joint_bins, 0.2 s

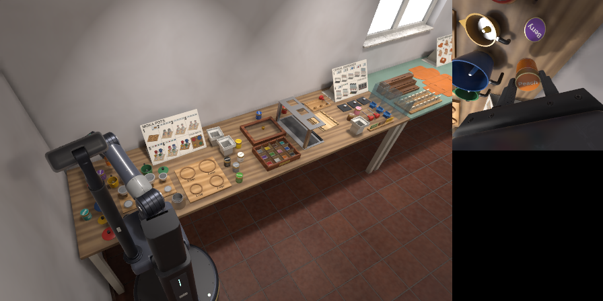R joints -15 70 45 -11 60 66, 697 135 151, 15 -14 -98, 72 70 1, 49. Torso joints 589. Base. Camera -756 47 1510, 61 -34 -72, -47 -88 1

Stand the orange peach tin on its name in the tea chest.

135 107 151 127 126 124 90 128 128 128 128
